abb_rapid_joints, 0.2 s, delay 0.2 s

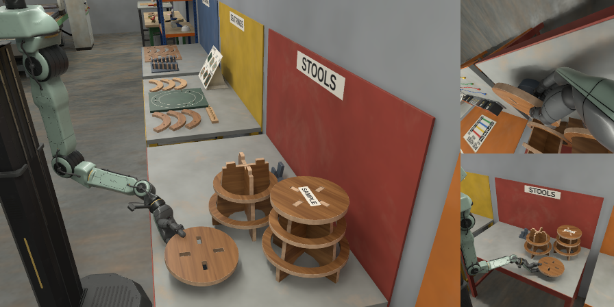R joints 21 -7 91 -49 -34 -123, 526 -317 90, 64 -75 17, 11 -13 -98, 14, tips 19 41 148, 31 73 149, 8 74 148, -13 52 67. Torso joints 788. Base. Camera 636 -1380 976, 6 88 -46, 100 -7 -2
MoveAbsJ [21.4,-7.2,91.2,-48.5,-33.7,-123.2], vmax, fine, tool0;
g_MoveTo 13.8;
Set_thumb [19.4,40.5,148.4];
Set_index [30.9,73.1,149.4];
Set_middle [7.6,73.7,148.2];
Set_ring [-13.3,52.1,67.5];
Set_torso [788.4];
Set_base [0.0,0.0,0.0];

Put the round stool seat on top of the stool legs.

MoveAbsJ [20.8,-7.6,88.3,-66.3,-29.1,-106.9], vmax, fine, tool0;
g_MoveTo 0.5;
Set_thumb [21.2,65.8,138.4];
Set_index [29.1,61.5,145.7];
Set_middle [7.0,63.6,144.4];
Set_ring [-13.3,52.2,67.5];
